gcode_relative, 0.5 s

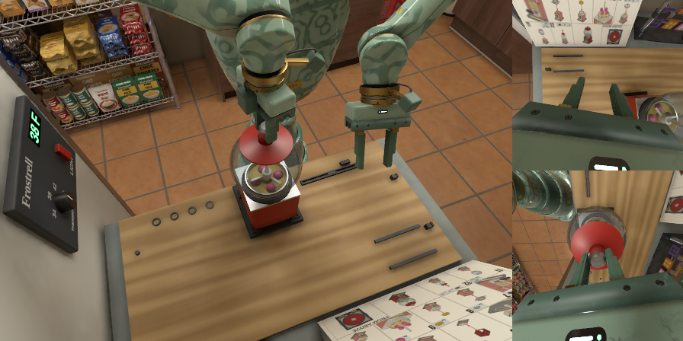R 421 -187 337, 0 0 -100, 98 19 0, 29. L 519 10 260, 55 -16 -82, -27 -96 0, 46. Base. Camera 787 -321 792, -53 16 -84, 34 94 -4

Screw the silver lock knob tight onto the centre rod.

T1 G91 G1 X0.0 Y0.0 Z0.0 A0.0 B0.0 C-0.4 S38.8
